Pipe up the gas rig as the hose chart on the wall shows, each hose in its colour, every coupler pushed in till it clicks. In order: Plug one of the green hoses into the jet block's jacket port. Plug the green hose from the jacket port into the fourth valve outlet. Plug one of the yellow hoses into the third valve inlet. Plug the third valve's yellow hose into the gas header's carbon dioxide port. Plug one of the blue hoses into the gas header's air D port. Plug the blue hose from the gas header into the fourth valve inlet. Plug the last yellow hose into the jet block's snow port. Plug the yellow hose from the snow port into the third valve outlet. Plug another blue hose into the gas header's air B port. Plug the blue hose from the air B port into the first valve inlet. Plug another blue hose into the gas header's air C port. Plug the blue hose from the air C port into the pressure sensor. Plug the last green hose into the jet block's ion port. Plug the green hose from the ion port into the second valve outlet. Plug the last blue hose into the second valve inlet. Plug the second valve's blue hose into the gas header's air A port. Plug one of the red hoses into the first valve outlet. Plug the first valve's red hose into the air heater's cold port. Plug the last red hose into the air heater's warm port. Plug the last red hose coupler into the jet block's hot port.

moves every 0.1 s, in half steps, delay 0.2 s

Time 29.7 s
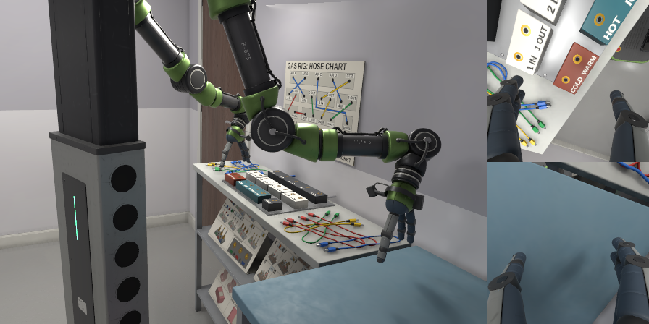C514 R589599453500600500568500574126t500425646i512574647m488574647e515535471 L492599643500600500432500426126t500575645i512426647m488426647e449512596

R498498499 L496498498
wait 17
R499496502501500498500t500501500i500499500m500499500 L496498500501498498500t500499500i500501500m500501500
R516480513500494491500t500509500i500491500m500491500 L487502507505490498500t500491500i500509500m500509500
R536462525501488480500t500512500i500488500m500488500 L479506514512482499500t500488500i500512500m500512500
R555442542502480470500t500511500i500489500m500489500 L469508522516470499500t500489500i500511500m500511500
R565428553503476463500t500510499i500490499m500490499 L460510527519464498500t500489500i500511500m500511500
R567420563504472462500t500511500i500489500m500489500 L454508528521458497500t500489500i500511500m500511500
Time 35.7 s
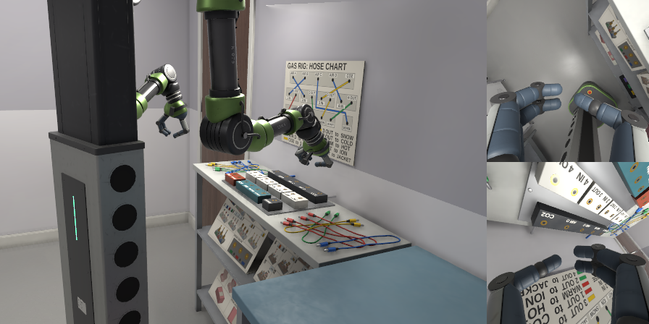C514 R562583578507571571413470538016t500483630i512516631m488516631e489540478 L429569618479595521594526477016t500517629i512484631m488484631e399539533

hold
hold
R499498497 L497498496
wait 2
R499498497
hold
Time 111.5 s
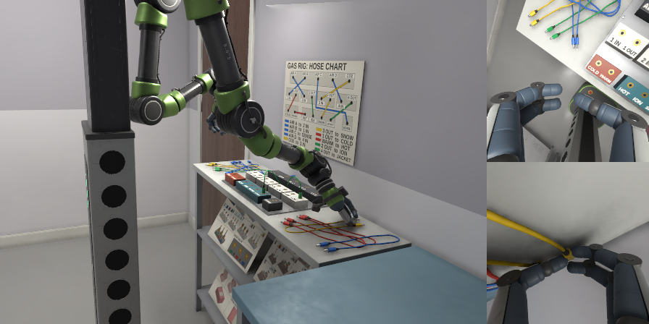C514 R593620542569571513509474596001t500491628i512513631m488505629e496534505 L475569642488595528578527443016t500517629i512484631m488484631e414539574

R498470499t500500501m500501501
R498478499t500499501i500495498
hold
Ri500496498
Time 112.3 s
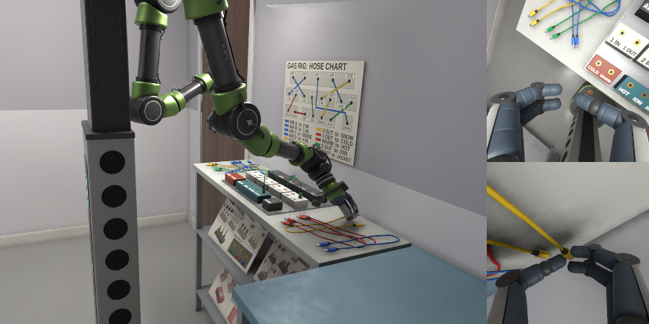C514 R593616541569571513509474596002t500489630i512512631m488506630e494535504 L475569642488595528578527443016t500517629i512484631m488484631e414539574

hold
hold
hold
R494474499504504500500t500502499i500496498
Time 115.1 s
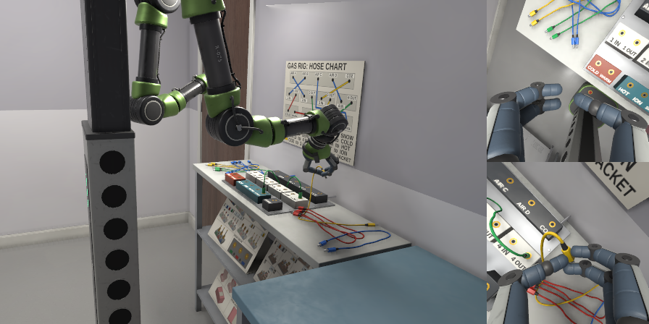C514 R570589566536582545592476470000t500492629i512512631m488500627e490537496 L475569642488595528578527443016t500517629i512484631m488484631e414539574

R497550546543530540500t500512492i500484489m500496497
R497558537536524532500t500514491i500482488m500495496
R498558526527518523500t500515489i500481487m500494495
R500542513516510513500t500516488i500480486m500493495
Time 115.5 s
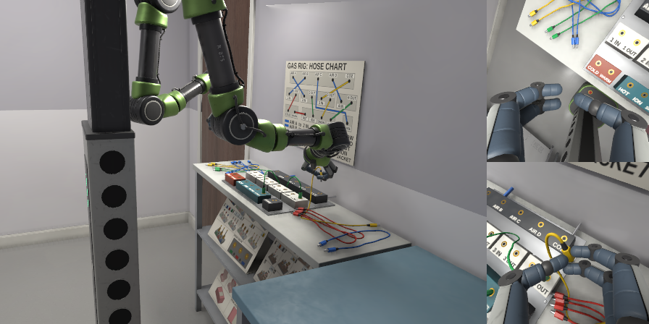C514 R569595576526576560586510450000t500492629i512512631m488499627e494536497 L475569642488595528578527443016t500517629i512484631m488484631e414539574

Rt500517488
R499506502t500514491i500482488m500495497
Rt500510494i500484490m500498498
Rt500506497i500487492m500501500
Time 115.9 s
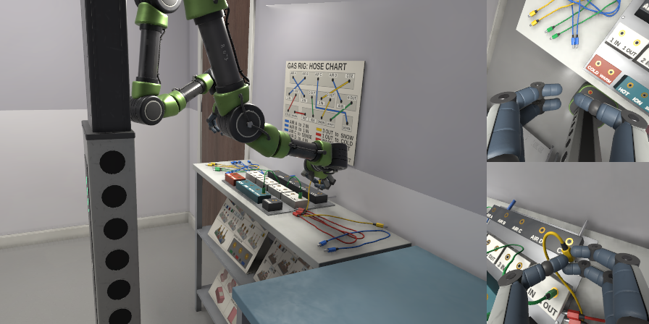C514 R569602578524572565582522447000t500492629i512512631m488499627e497535498 L475569642488595528578527443016t500517629i512484631m488484631e414539574

hold
R498500499t500507497
Rt500508496i500486491m500499499
Rt500510494i500485490m500497498
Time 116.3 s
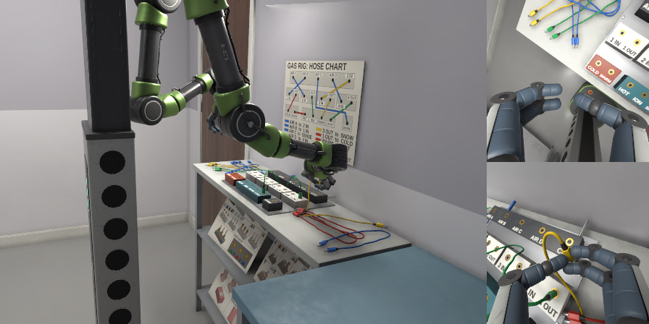C514 R569602578524572565582522447000t500492629i512512631m488500627e497535498 L475569642488595528578527443016t500517629i512484631m488484631e414539574

Rt500512492i500483489m500496497
R503500508503500499500
R511504523509500496500t500508495i500486491m500498499
R517510538517500493500t500507497m500499500
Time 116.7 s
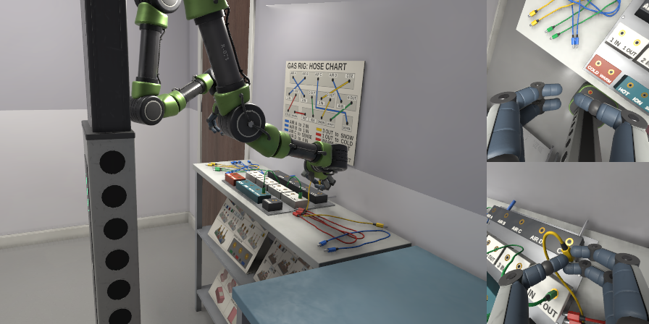C514 R569602578524572565582522447000t500492630i512512631m488500627e497535498 L475569642488595528578527443016t500517629i512484631m488484631e414539574

R519518546522500491500
R518524545524500492500t500508496m500498499
R511526535524502492500t500510493i500489495
R504522522522502493500t500512491i500488494m500497498
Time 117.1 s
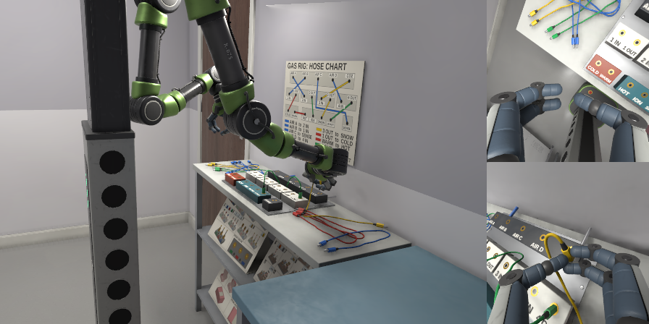C514 R572604585526565572583524449000t500492630i512512631m488500628e504532502 L475569642488595528578527443016t500517629i512484631m488484631e414539574

R499516511t500510493i500489495m500499499
R498510504
R497506501
R499504502
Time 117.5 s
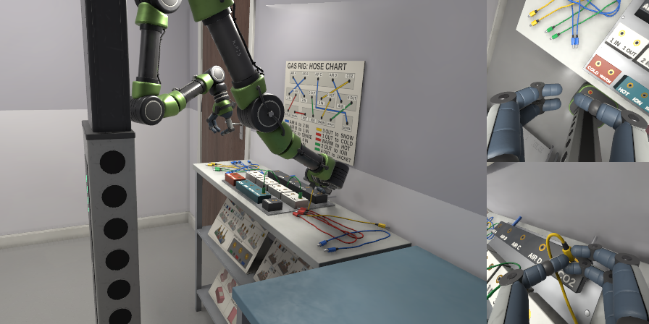C514 R573608589528556578583526451000t500493629i512513633m488500628e510529506 L475569642488595528578527443016t500517629i512484631m488484631e414539574

R498506504
R497508501
R496508498
R495506493i500487493m500498499
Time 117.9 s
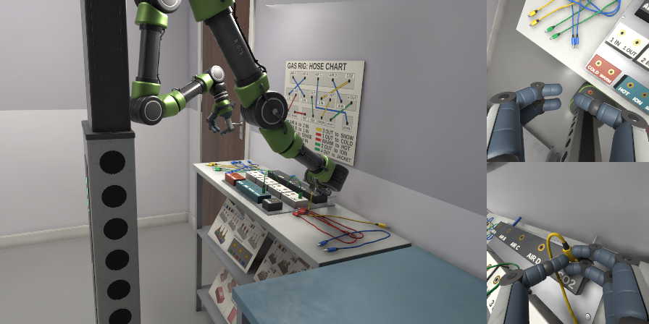C514 R573609589529555578583526451000t500493629i512513633m488500628e513527507 L475569642488595528578527443016t500517629i512484631m488484631e414539574

R491508487t500511492i500485492m500496498
R490508484t500513491i500484491m500495497
Rt500515489i500482490m500494496
R492506489t500516487i500481488m500493495
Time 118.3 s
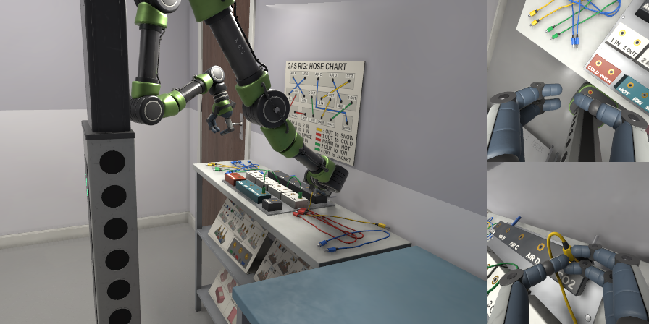C514 R573609589529555578583526451000t500493629i512513633m488500628e513527507 L475569642488595528578527443016t500517629i512484631m488484631e414538574

Rt500517486i500479487m500492494
hold
Ri500479487
hold
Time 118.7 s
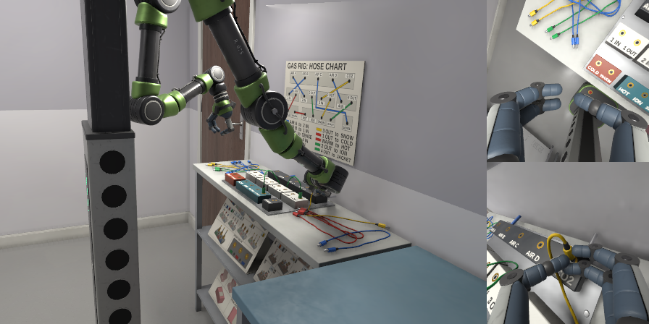C514 R573610588529555578583526451000t500494628i512514633m488499627e512528506 L475569642488595528578527443016t500517629i512484631m488484631e414539574

hold
R493508492
R492510489
R491512487
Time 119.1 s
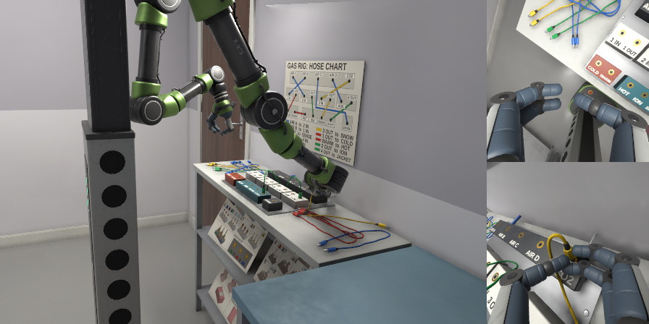C514 R573610588529555578583526451000t500494628i512514633m488499627e512528506 L475569642488595528578527443016t500517629i512484631m488484631e414539574

R490514488
R491514491
hold
R494512495
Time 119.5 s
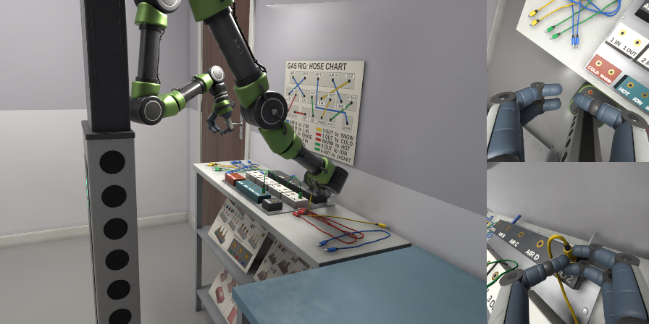C514 R572610587529555579583526451000t500494628i512514633m488498627e512528506 L474569642488595528578527443016t500517629i512484631m488484631e414538574

hold
hold
hold
hold
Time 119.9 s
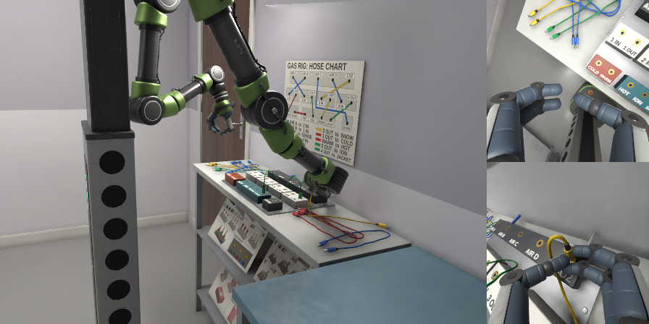C514 R573610587529555579583526451000t500494628i512514633m488498627e513528506 L475569642488595528578527443016t500517629i512484631m488484631e414539574

hold
R492510494
R489512495
R489514495
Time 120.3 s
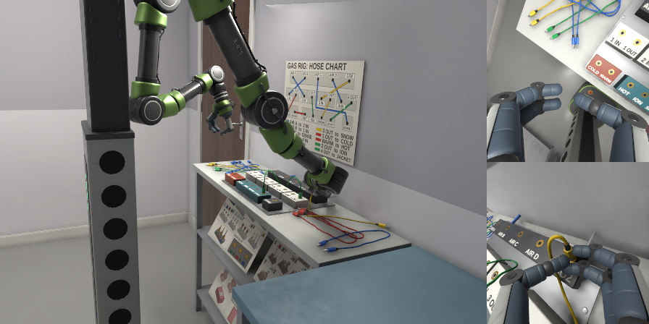C514 R573610587529555579583526451000t500494628i512514633m488498627e513528506 L475569642488595528578527443016t500517629i512484631m488484631e414539574

R491514495
R495514497
R496514495
R496514494
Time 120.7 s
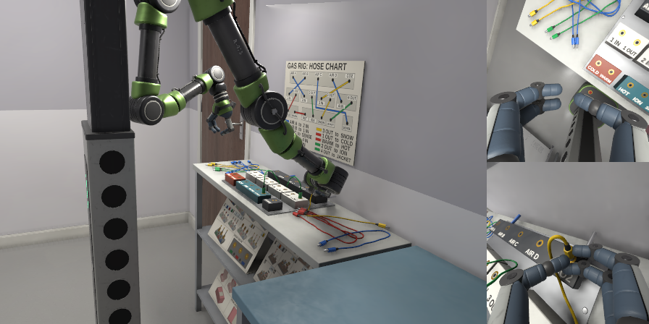C514 R573610587529555578583526451000t500494628i512514633m488498627e512528506 L475569642488595528578527443016t500517629i512484631m488484631e415539574

R494514490
R490514488
R491514491
R493512496
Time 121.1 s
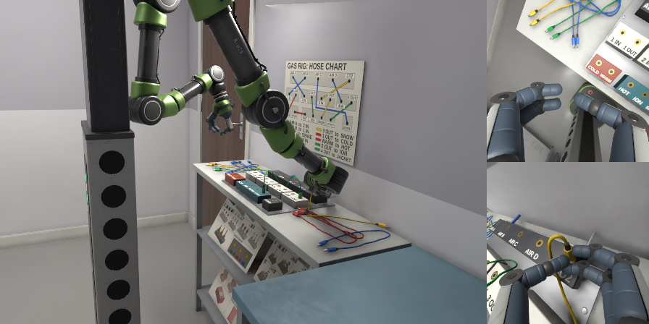C514 R573610587529555578584526451000t500494628i512514633m488498627e513527506 L474569642488595528578526443016t500517629i512484631m488484631e414539574

Rt500512491i500489493m500493497
R491510500t500511493i500491495
Rm500494499
hold
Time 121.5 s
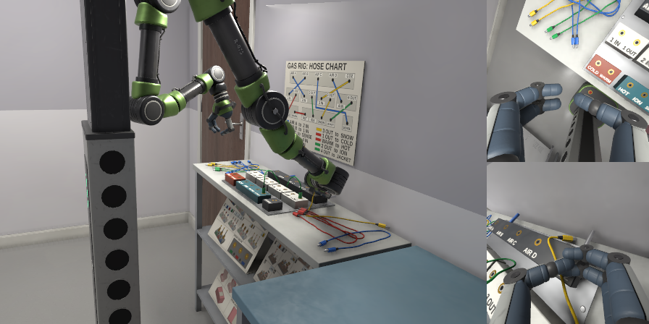C514 R573611587529555578583526451000t500500623i512502627m488497624e513528506 L475569642488595528578527443016t500517629i512484631m488484631e415539574

Rt500507496i500493497m500497501
R500500500500500500500t500506497i500495497m500499501
Rt500505498i500495498m500500502
Rt500502499i500497498m500502503
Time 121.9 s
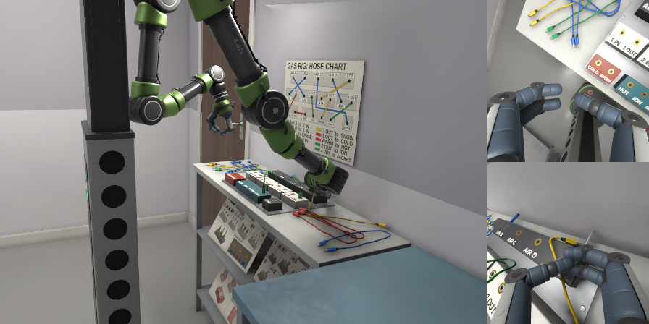C514 R573611587529556578583525451000t500500625i512502628m488497624e513527506 L475569642488595528578527443016t500517629i512484631m488484631e415539574

Rt500501499i500498499m500502503
Rt500500499i500499499m500503503
Rt500502498i500497498m500502502
Rt500501498i500498498m500503502
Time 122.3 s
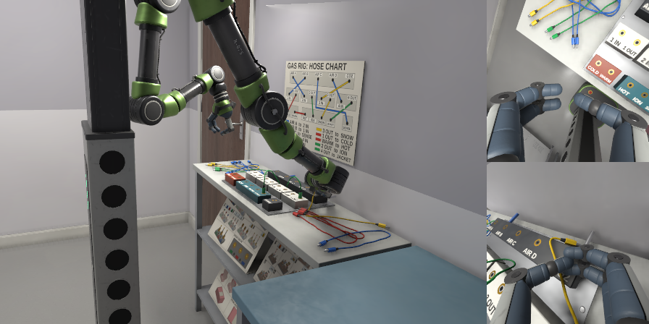C514 R573610587529556578583525451000t500498626i512503630m488498626e512528506 L475569642488595528578527443016t500517629i512484631m488484631e414539574

Rt500500498m500504502
Rt500498499i500500499m500506503
Rt500496501i500502500m500507504
Rt500495502i500503501m500508505
R496486498500496496500t500494503i500504502m500510506
R496460498498492486500t500488503i500509502m500517506
R496444500494484472500t500483502i500512501m500521505
R495444502490476459500t500485501i500512500m500516501
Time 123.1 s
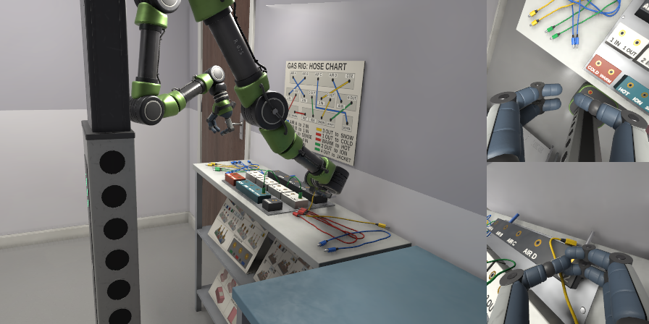C514 R573610587529556578584525451000t500495626i512506630m488500627e512528506 L475569642488595528578527443016t500517629i512484631m488484631e414539574

R493460501486470448500t500492501m500509500
R495476502486466444500i500504500m500503500
R496488503486462444500t500501501i500501500m500499500
R496496503486460444500
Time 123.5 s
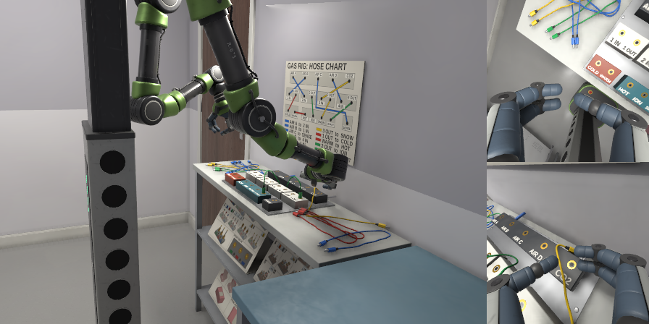C514 R573602587531554579592505460024t500478628i512518631m488521631e503533502 L475569642488595528578527443016t500517629i512484631m488484631e414539574

R496500503485460445500
R495500502487458446500t500501500
R495498502487458446500t500501500m500499500
R497498501486456448500t500501500
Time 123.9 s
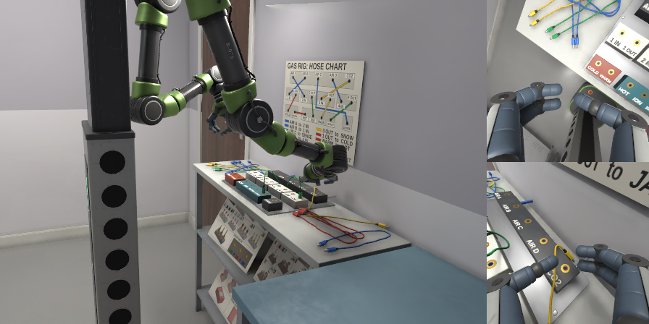C514 R572601588530550581594473482023t500479629i512519631m488520631e502533502 L475569642488595528578527443016t500517629i512484631m488484631e414539574

R497500501486456448500t500501500i500499500
R499498502487454451500t500501500m500499499
R499498502487452451500
R498498504486452452500
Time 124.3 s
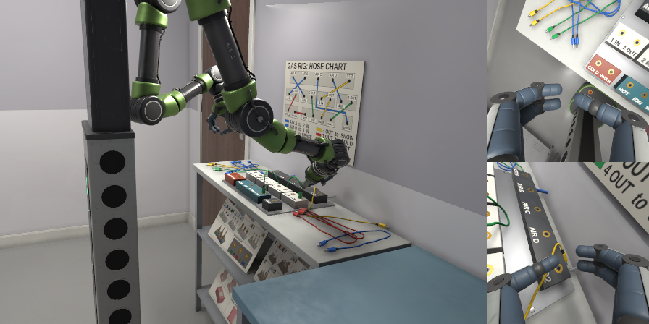C514 R572601588524548584583445507022t500480629i512519631m488519631e502533503 L475569642488595528578527443016t500517629i512484631m488484631e414539574

R496498503486450452500
R496500503485450454500
R497498501484450456500
R499498502483450458500
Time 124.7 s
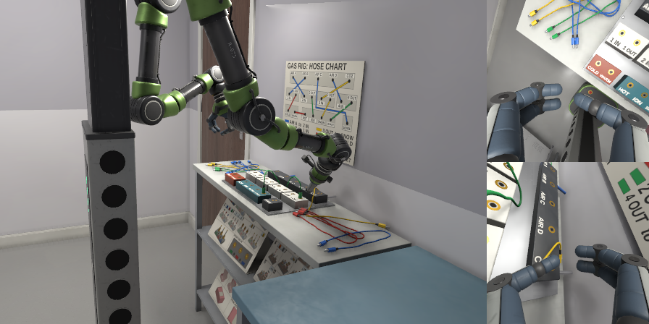C514 R571601589514549586560426532021t500480629i512518631m488518630e504532505 L475569642488595528578527443016t500517629i512484631m488484631e414539574

R498496504483448458500
R498496504482446460500
R498498504482446460500
R498498504480446460500
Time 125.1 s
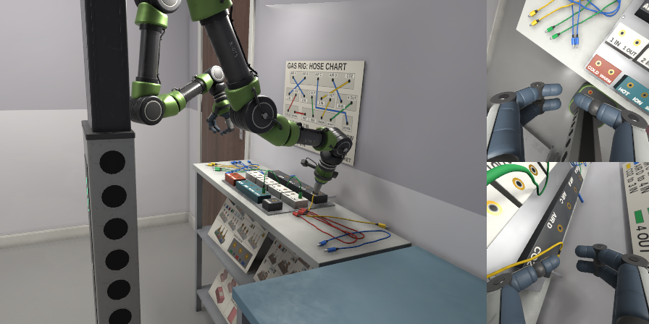C514 R571601589502554584528419552020t500481629i512518631m488518630e505531507 L475569642488595528578527443016t500517629i512484631m488484631e414539574

R497496505479446462500
R497496505476446463500
R497496505475446465500
R497496505474446467500
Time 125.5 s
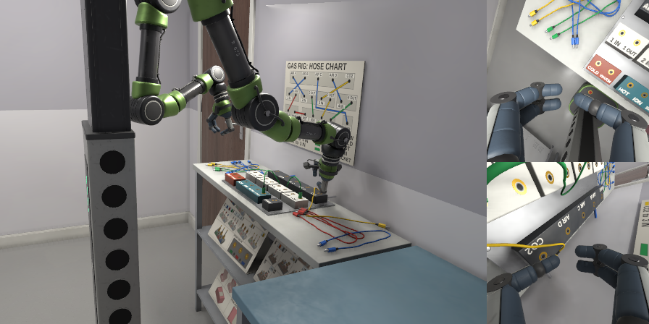C514 R571601590490564576492423563020t500481629i512518631m488518630e506529511 L475569642488595528578527443016t500517629i512484631m488484631e414539574

R497496505473446466500
R495498504472446468500
R495498506470446467500
R495496506469446468500
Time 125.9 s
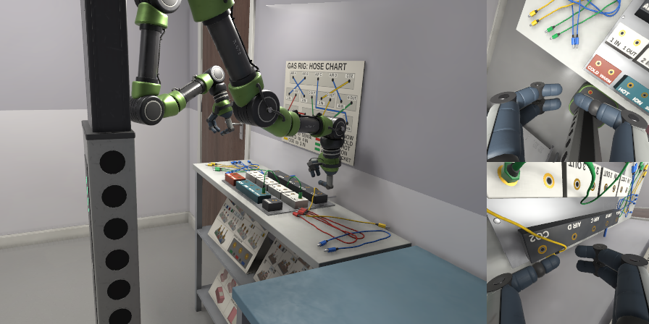C514 R570601591482577562458437565020t500481629i512518631m488518630e507528515 L475569642488595528578527443016t500517629i512484631m488484631e414539574

R495496506469448468500
R495498506468448470500
R495500506466448469500
R495500506464448468500
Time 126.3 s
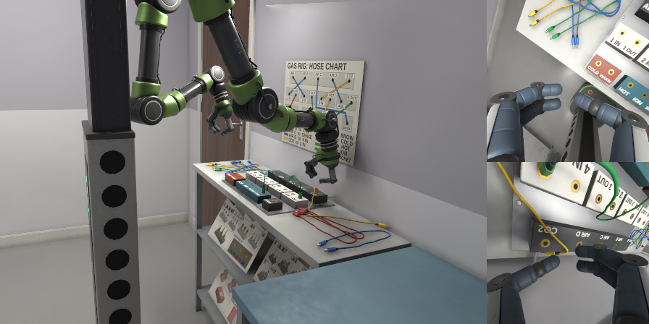C514 R570601591481589541429458557020t500481629i512518631m488518630e506526520 L475569642488595528578527443016t500517629i512484631m488484631e414539574

R495504506464448468500
R493512505464450470500
R493522505469456473500
R494532504475464478500
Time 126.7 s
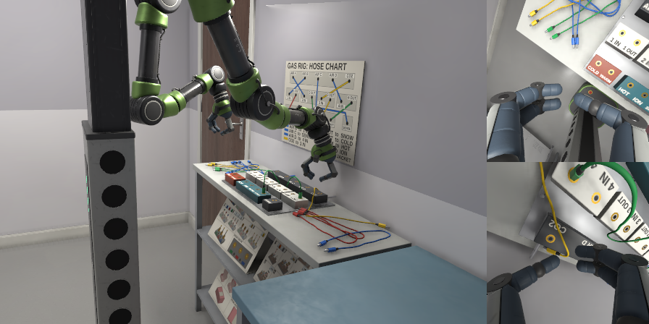C514 R569601592488598518409482538020t500481629i512518631m488518630e504525525 L475569642488595528578527443016t500517629i512484631m488484631e414539574

R495532502485476486500
R498522499
hold
hold
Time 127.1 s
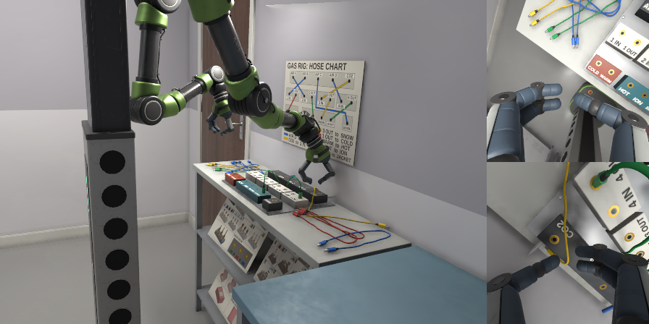C514 R569606593499600501402499518020t500481629i512518631m488518630e503523529 L475569642488595528578527443016t500517629i512484631m488484631e414539574

R499498497500500500500
hold
hold
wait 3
R500498496
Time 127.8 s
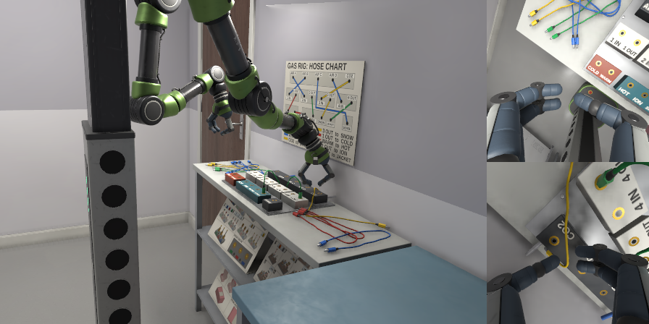C514 R569607593500600500401500516020t500481629i512518631m488518630e503522530 L475569642488595528578527443016t500517629i512484631m488484631e414539574

hold
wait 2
R499502497
R498516499
R498530499
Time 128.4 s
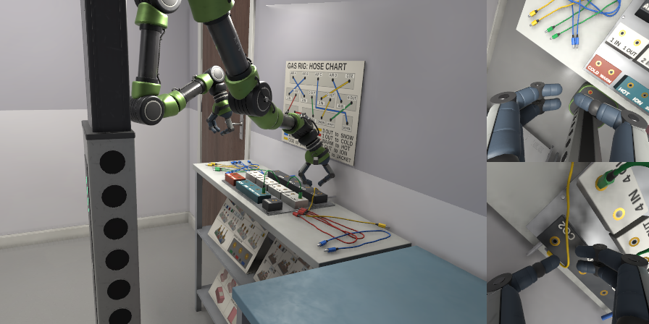C514 R569607592500600500401500516020t500481629i512518631m488518630e503522530 L475569642488595528578527443016t500517629i512484631m488484631e414539574

R498536499
R499532497
R499518497
hold
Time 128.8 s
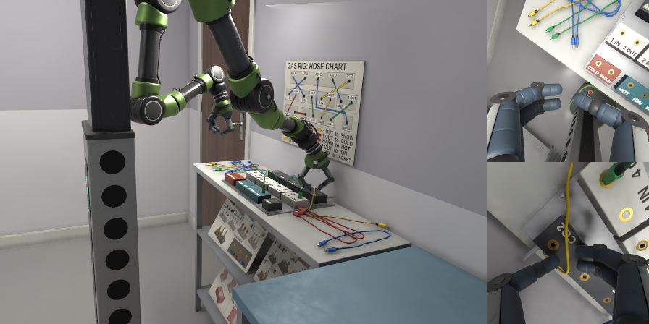C514 R569613593500600500401500516020t500481629i512518631m488518630e505520533 L475569642488595528578527443016t500517629i512484631m488484631e414539574

hold
hold
Rt500500501
hold
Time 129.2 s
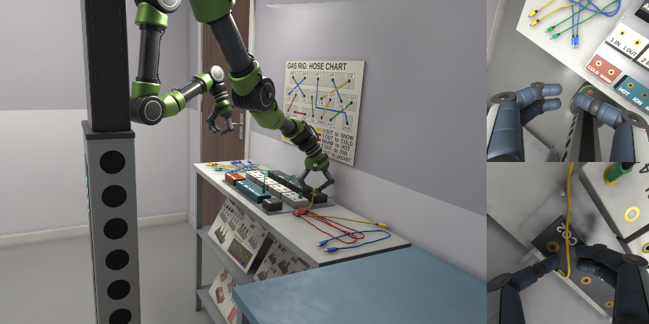C514 R569613593500600500401500516020t500481629i512518631m488518630e506519533 L475569642488595528578527443016t500517629i512484631m488484631e414539574

Rt500504501i500495500m500495500
R496504498
Rt500504501i500495500
Rt500504501i500495500m500495501
Rt500504501i500495500m500495500
R496504495t500504501i500495500m500495500
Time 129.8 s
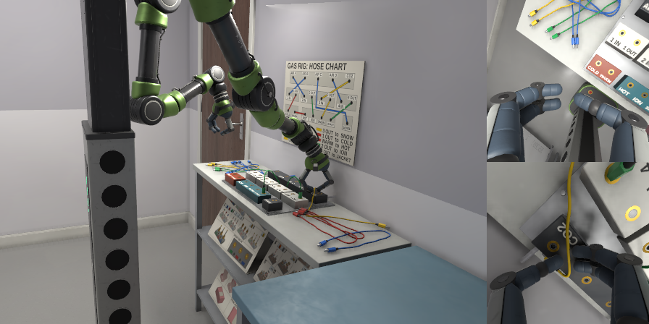C514 R569613593501600500401501516010t500486629i512513631m488513631e506519533 L475569642488595528578527443016t500517629i512484631m488484631e414539574

Rt500504501i500495500m500495500
Rt500504501i500495500m500495500
Rt500504501i500495500m500495500
Rt500504500i500494499m500494499
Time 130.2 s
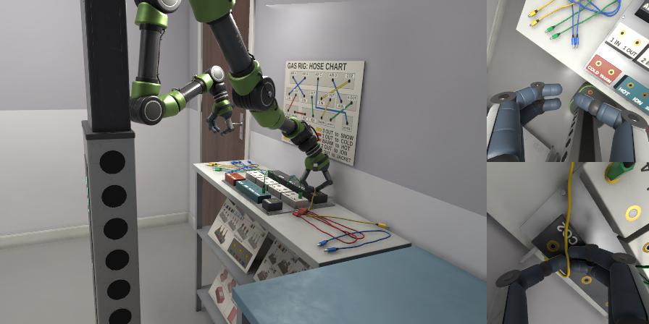C514 R569613593501600500401501516001t500491629i512508631m488509631e506519533 L475569642488595528578527443016t500517629i512484631m488484631e414539574

Rt500499500i500494499m500494499
Ri500494499m500494499
Rt500502499i500497498m500498498
Rt500505498i500497497m500498498
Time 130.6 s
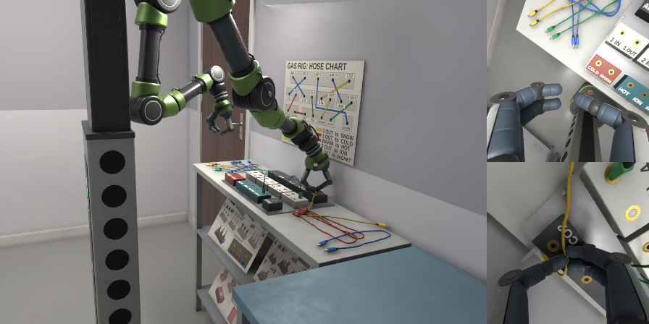C514 R569613593500600500401501516000t500490629i512504632m488504631e506519533 L475569642488595528578527443016t500517629i512484631m488484631e414539574

Rt500507497i500496497m500497497
Ri500496497
hold
hold
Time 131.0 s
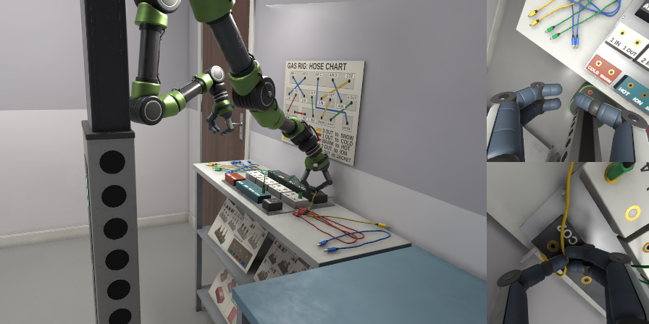C514 R569613593500600500401501516000t500492629i512505631m488504630e506519533 L475569642488595528578527443016t500517629i512484631m488484631e414539574

hold
hold
R496506495
hold
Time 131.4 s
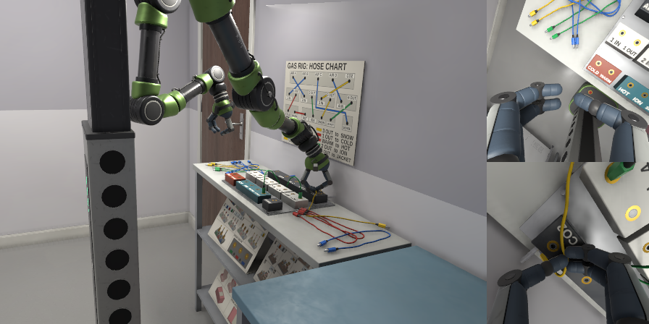C514 R569613593500600500401501516000t500492629i512505631m488504630e506519533 L475569642488595528578527443016t500517629i512484631m488484631e414539574

hold
hold
hold
hold
